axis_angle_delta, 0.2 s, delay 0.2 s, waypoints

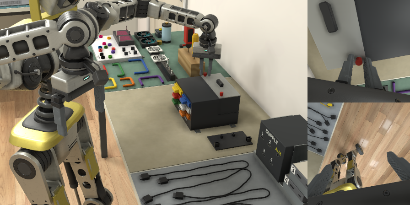R 290 -349 413, 0 0 -100, -29 -96 0, 110. L 406 502 147, 0 0 -100, -99 -15 0, 21. Base. Camera 691 -1079 931, -26 82 -50, 95 31 1

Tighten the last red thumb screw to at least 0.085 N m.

right position: 0.0 0.0 0.0; rotation: -0.59 0.23 0.77 0.4
left position: 0.0 0.0 -0.1; rotation: 0.00 0.00 1.00 54.6
base: -0.1 0.0 0.0
